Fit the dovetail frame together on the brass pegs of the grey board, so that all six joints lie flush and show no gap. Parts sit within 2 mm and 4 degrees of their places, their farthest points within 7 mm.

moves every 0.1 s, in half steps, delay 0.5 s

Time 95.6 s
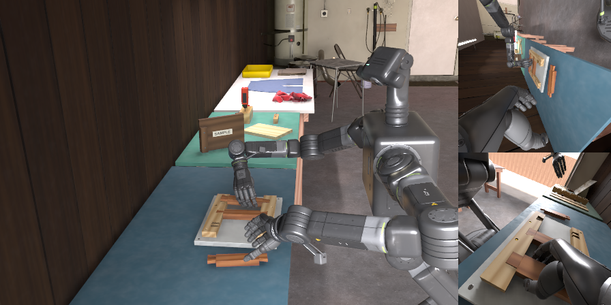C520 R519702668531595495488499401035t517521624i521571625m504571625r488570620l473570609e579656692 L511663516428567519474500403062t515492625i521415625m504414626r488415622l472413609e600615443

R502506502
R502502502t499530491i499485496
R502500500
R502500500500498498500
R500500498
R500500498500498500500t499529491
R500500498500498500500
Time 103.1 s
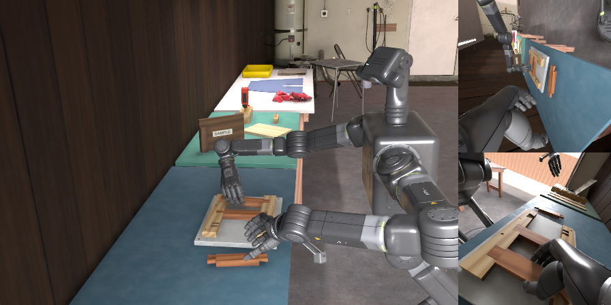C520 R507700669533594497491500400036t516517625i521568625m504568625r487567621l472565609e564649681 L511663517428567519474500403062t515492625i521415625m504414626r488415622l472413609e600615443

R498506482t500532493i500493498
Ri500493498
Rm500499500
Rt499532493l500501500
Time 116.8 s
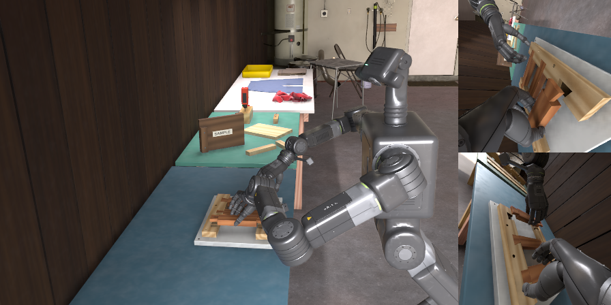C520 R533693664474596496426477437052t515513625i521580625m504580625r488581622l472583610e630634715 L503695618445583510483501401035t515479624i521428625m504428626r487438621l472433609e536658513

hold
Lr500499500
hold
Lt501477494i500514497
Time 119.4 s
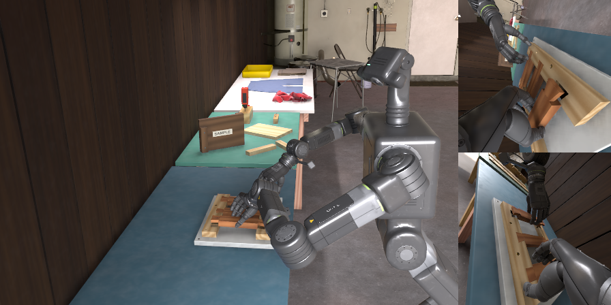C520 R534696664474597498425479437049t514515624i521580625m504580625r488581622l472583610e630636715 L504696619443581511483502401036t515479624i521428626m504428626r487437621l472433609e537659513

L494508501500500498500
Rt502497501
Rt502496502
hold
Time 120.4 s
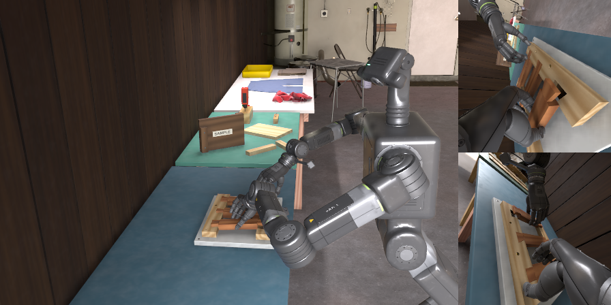C520 R534696664475597498425479437050t515514625i521580625m504580625r488581622l472583610e630636715 L504698619446584511483502401036t515479624i520428626m504428626r487438621l472433609e537659514

L496498502502502504500
Rt503495501 L494498501
L494500501
Rt503495500
L496502504
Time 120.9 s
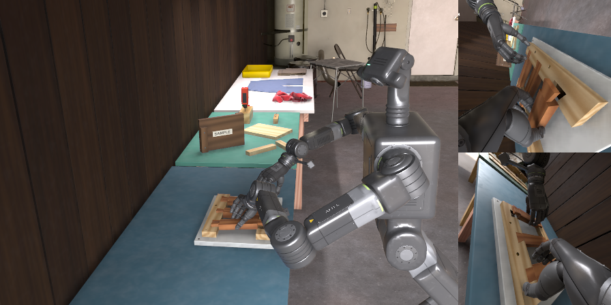C520 R534696664475597498425479437050t515514625i521580625m504580625r488581622l472583610e630636715 L504698619445583511482502402036t515479624i520428626m504428626r487438621l472433609e537659514

L496502502500500502500
Rt502495501 L498504502500500504500
L498504502502500504500
L498504502502500504500
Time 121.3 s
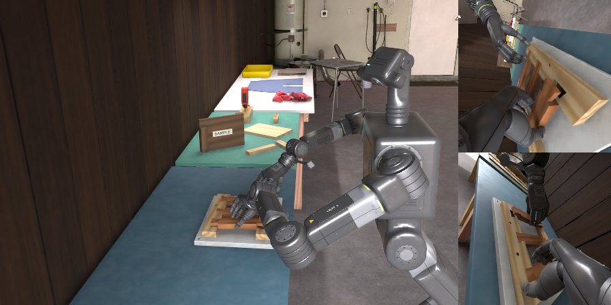C520 R534696664475597498425479437051t515514625i521580625m504580625r488581622l472583610e630636715 L504697619444582512482502402036t515479624i520428626m504428626r487438621l472433609e537659514

Rt503494501
hold
hold
L498502500
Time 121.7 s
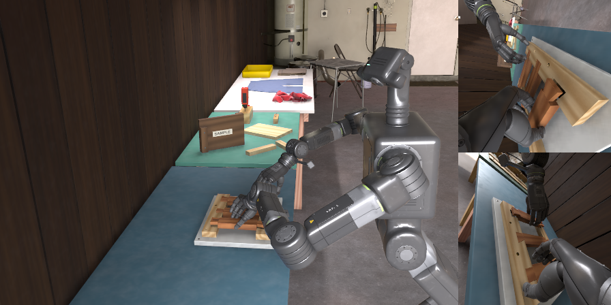C520 R534696664475597498425479437051t515514624i521580625m504580625r488581622l472583610e630636715 L504698619442580512482502402036t515479624i520428625m504428626r487438621l472433609e538660514

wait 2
L496504502498500498500
L496504502498500496500
Rt503494502 L496506502499500494500
hold
L496506502498500496500
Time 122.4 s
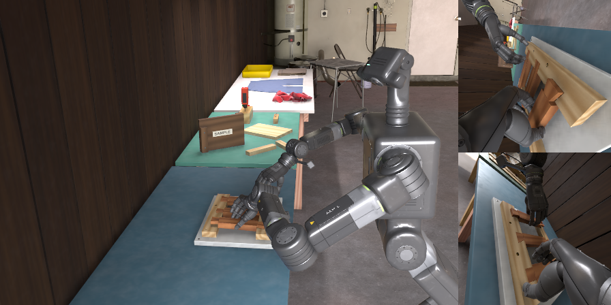C520 R533696664475597498425479437051t515514624i521580625m504580625r488581622l472583610e630636715 L504698619441580512482502402036t515479624i520428626m504428626r487438621l472433609e538661513

L496508502498500496500
hold
Rt503493500
hold
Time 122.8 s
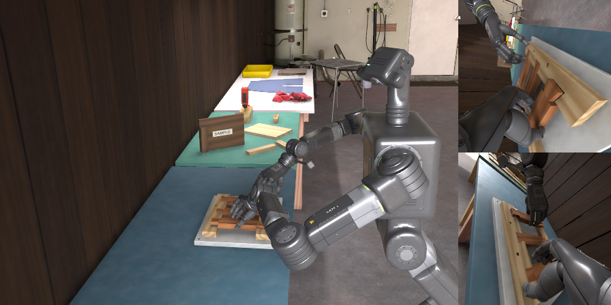C520 R533696664474597498425479437051t515514625i521580625m504580625r488581622l472583610e630636715 L504698619443581512482502402036t515479624i520428625m504428626r487438621l472433609e538660514

hold
hold
L496508500
L496510500498498498500
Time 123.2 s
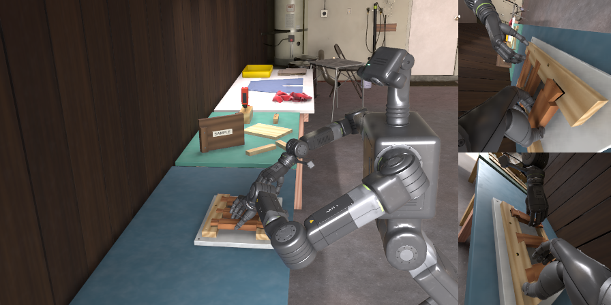C520 R533696664474597498425479437051t515513625i521580625m504580625r488581622l472583610e630637715 L504699619444582512482502402036t515479624i520428625m504428626r487438621l472433609e537660514

L496512500
L496514500
L496514500
Rt504493500 L496514500
L496514500i500516496m501511497r500499500
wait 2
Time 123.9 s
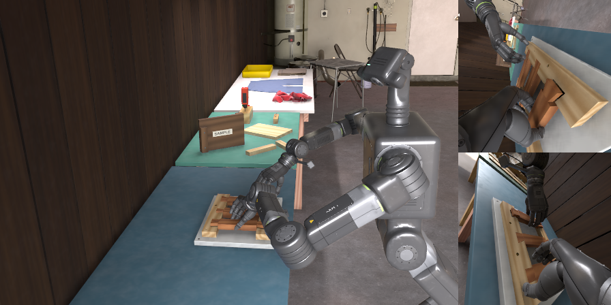C520 R533696664474597498425479437051t515514625i521580625m504580625r488581622l472583610e630637715 L504699619444582511483502402036t514479624i520428625m504428626r487438621l472433609e538660514

hold
Lt504474493r500501500
Rt504494501
hold
hold
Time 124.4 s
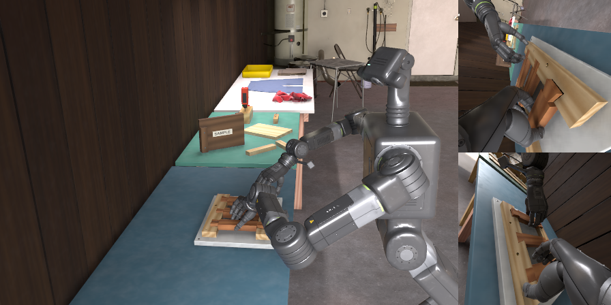C520 R533696664474597498425479437051t515513624i521580625m504580625r488581622l472583610e630637715 L504699619444582511483502401036t514479624i520429625m504428626r487437621l472433609e538660514

L496512498500500498500
Rt504495502 L494512497502498498500
hold
L496510498502498500500
Lt505474493i499516496r500499500
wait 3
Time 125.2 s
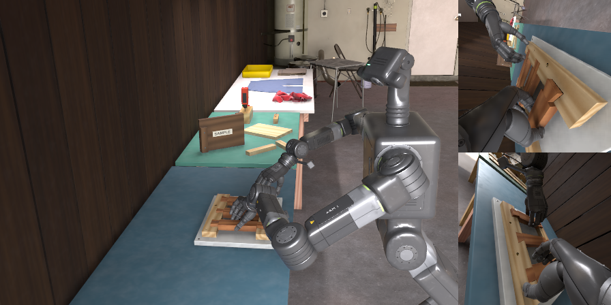C520 R534696664474597498425479437051t515514624i521580625m504580625r488581622l472583610e630637715 L504700619445582512484503401036t514479624i521428625m504428626r487438621l472433609e538661514

hold
Rt504494500 L494510497r500501500
hold
Rt504493500
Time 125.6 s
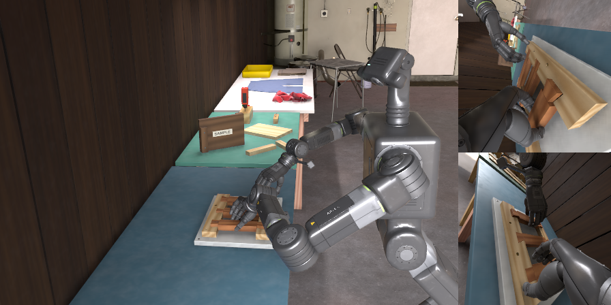C520 R534696664474597498425479437050t515514625i521580625m504580625r488581622l472583610e630637715 L504700619444582512484504401036t515479624i520428625m504428626r487437621l472433609e538661514

L494510495
L494512495
L494514495
L494516495
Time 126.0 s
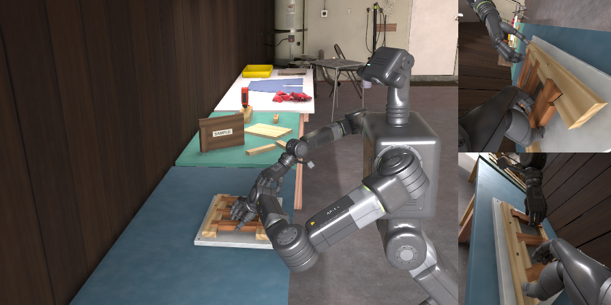C520 R533696664474597498425479437051t515514624i521580625m504580625r488581622l472583610e630637715 L503700619444582513484504401036t515479624i520428625m504428626r487438621l472433609e538661514

Rt504494502 L494518495
hold
hold
Rt505494501 Lt505474493m500511496r500499500
hold
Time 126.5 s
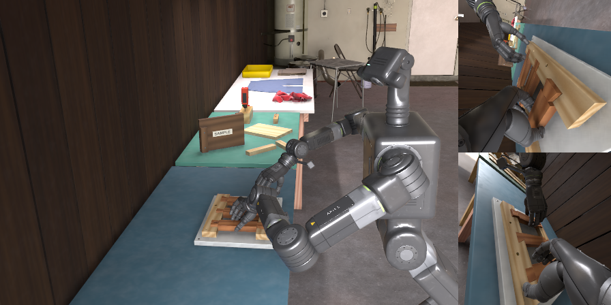C520 R533696664474597498425479437051t515514624i521580625m504580625r488581622l472583610e630637715 L503700619444582513484504401036t515479624i520428625m504428626r487438621l472433609e539662513

hold
L494514495
L495512493498500498500t506473493r500501500
Rt505493501 Lt506473492
L493512491498502498500m501512496
Lr500499500
Rt504493500 L493514491i500518495
L495516491
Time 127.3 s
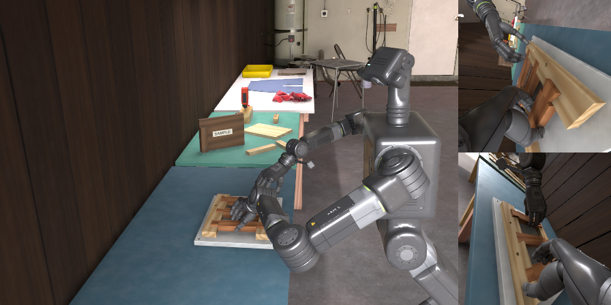C520 R533696664474597498425479437050t515514624i521580625m504580625r488581622l472583610e630637715 L504700619444582513484504401035t514479624i519428625m504428625r487437621l472433609e539662513

L495518493t505473492i500519495r500501500
L495520493t505472492i501520495m500514496
L494522495t505471491
hold
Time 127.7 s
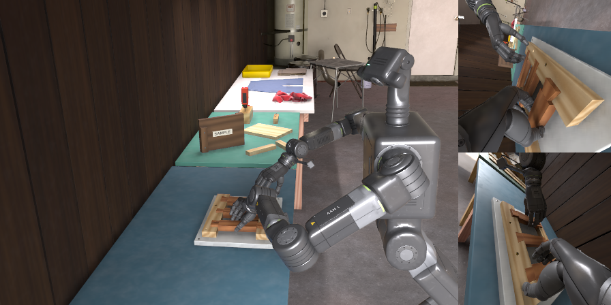C520 R533696664474597498425479437050t515514624i521580625m504580625r488581622l472583610e630637715 L503700619444582514482504402035t515478624i519427625m504427626r487437621l472433609e538661513

L494522495496498498500r500499500
Rt504493502
Rt504494502 Lt505472492
Lt505473492m501513496r501501500
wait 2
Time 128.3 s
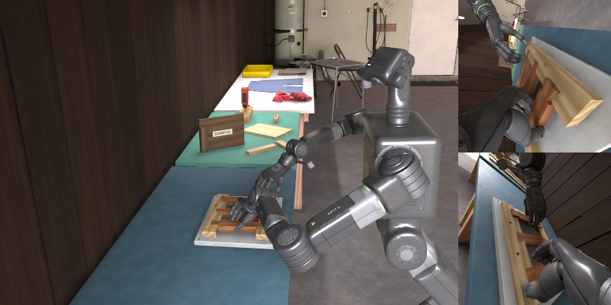C520 R533696664474597498426479437051t515514624i521580625m504580625r488581622l472583610e630637715 L503700619444582514482505402035t515478624i520427625m504427626r487438621l472433609e539661513

Rt505493501 L495524493
L495528493t505474492i500518495
L494530495
L495532493r500499500
Rt505493500 L495534493t503471491m500511497
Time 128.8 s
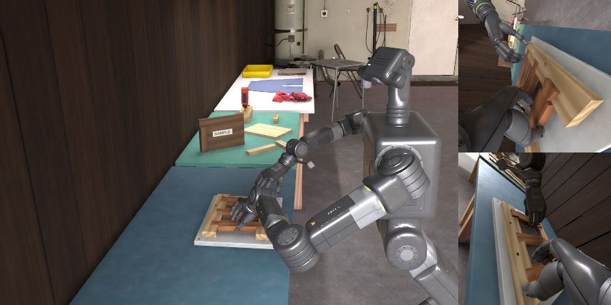C520 R534696664474597498425479437050t515514625i521580625m504580625r488581622l472583610e630637715 L503700619444582514482504402035t515478624i520428625m504427626r488438621l472433609e539661513

L495532493t503469490i500518496m500511497r500500501
Rt505492500 L495532493
L495534493
hold
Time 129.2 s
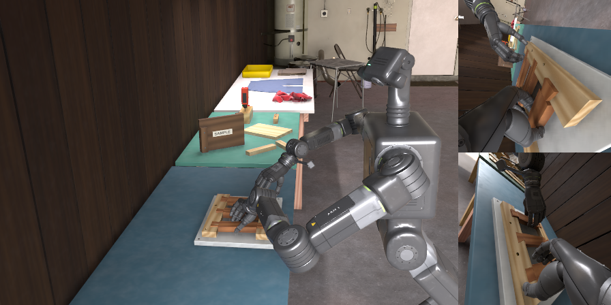C520 R534696664474597498425479437050t515514625i521580625m504580625r488581622l472583610e630637715 L503702619444582514482504402035t515478624i520428625m504428625r488439620l472433609e539662513

Rt505493501 Lr500499501
L493534493
Lt504471491i500517496r500498501
hold
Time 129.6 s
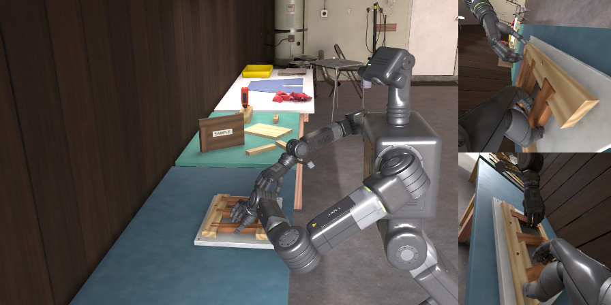C520 R534696664474597498426479437051t515514624i521580625m504580625r488581622l472583610e630637715 L503702619443581514482505402035t514478624i520428625m504428625r487439620l472433609e539663513

Rt506494502
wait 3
L494524495t502485497i501508499m500506499r500499500
L494514497t499500500i500501500m500501500r500500501
Rt506493500 L494508499t500501500i500499500m500499500r500499500l500499500
L494502499t500501500i500498500m500498500r500498500l500498500
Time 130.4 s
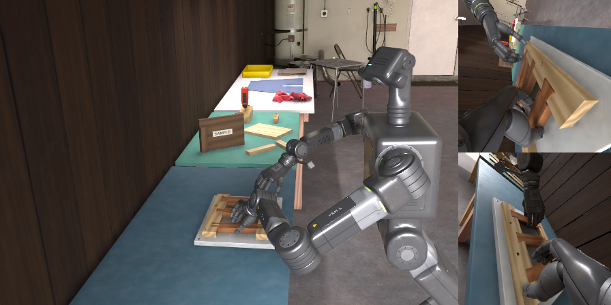C520 R534696664474597498426479437050t515514625i521580625m504580625r488581622l472583610e630637715 L503702619443581515482506402035t514478624i520428625m503428626r487439620l472433609e540663513

Lt500501500i500498500m500498500r500496500l500497500
L496500500t500502500i500497500m500497500r500496500l500496500
L496496500t501508500i501492500m500493499r500489501l500488500
L496486500t501506500i501491500m501495499r500481501l501489500
L498466498i501495500r500486501l501491500
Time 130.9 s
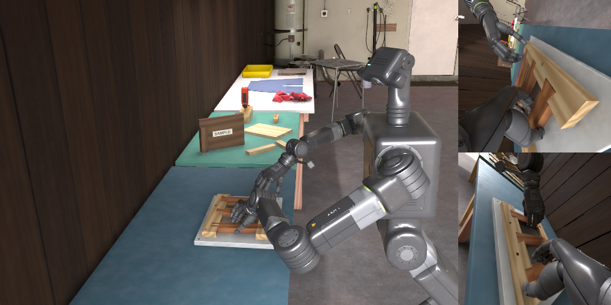C520 R533696664474597498425479437051t516514624i521580625m504580625r488581622l472583610e630637715 L503702619444582513483504402039t514481624i519427625m503426626r487439620l472432609e539662513

L507454493i501501500
L531464471
Rt504494501 L552486451
L550504451
